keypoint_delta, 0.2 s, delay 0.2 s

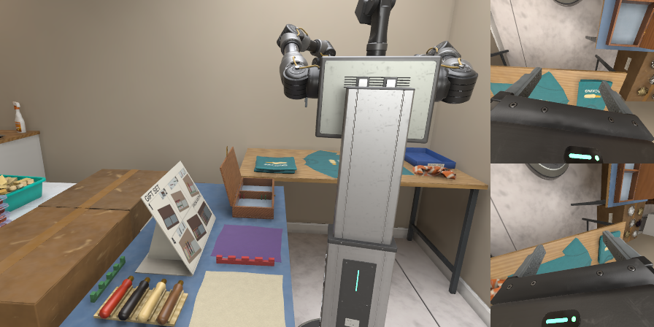R 791 182 1678, -45 89 -2, -89 -45 -5, 110. L 389 153 1707, 0 100 0, -97 0 26, 110. Base. Camera 622, 0 27 96, 100 -1 0

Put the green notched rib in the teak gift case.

R500500501 L500500501 B412500501
